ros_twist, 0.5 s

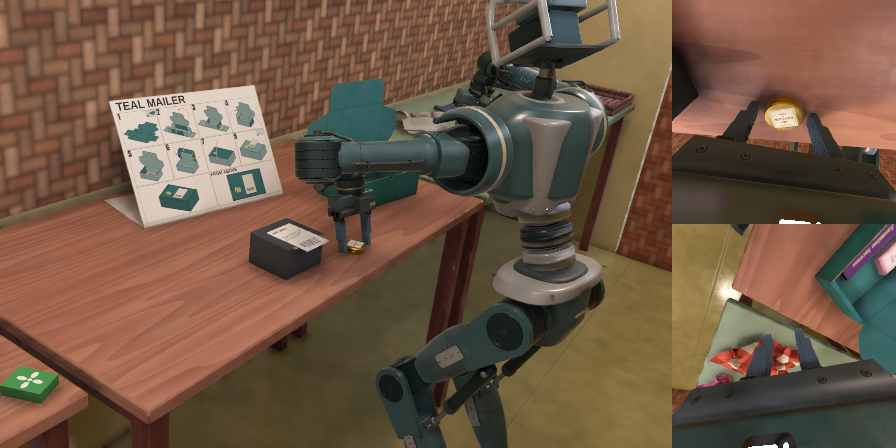R 370 -247 181, 22 3 -98, 55 82 15, 30. L 265 272 17, -27 1 -96, 0 -100 -1, 68. Base. Camera -705 1386 723, 62 -67 -41, -70 -71 10

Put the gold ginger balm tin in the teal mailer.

right_twist: {linear: {x: 0.000, y: 0.000, z: 0.000}, angular: {x: 0.00, y: 0.00, z: 0.00}}
right_gripper: {position: 0.030}
left_twist: {linear: {x: -0.001, y: 0.000, z: 0.000}, angular: {x: 0.00, y: 0.00, z: 0.00}}
left_gripper: {position: 0.059}
cmd_vel: {linear: {x: 0.000, y: 0.000}, angular: {z: 0.000}}
